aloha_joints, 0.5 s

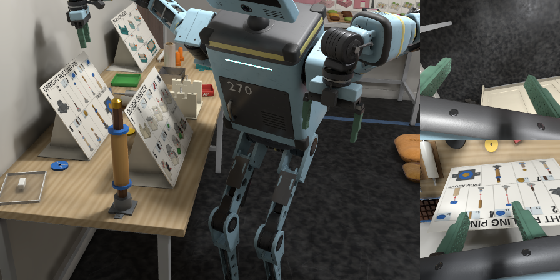R joints 68 119 -34 94 -64 104 -135, 254 -626 353, -6 9 -99, 84 55 0, 64. L joints 2 130 32 97 126 -88 26, 461 388 364, 0 0 -100, 0 100 0, 110. Torso joints 418. Base. Camera 1542 726 887, -76 -47 -45, -54 84 3
[0.032, 2.260, 0.557, 1.696, 2.193, -1.530, 0.446, 1.00, 1.183, 2.077, -0.597, 1.635, -1.111, 1.819, -2.358, 0.58, 0.418, 0.000, 0.000, 0.000]

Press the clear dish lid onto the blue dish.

[0.039, 2.259, 0.557, 1.704, 2.193, -1.532, 0.451, 1.00, 1.191, 2.082, -0.606, 1.636, -1.110, 1.817, -2.364, 0.58, 0.418, 0.118, 0.054, 0.002]
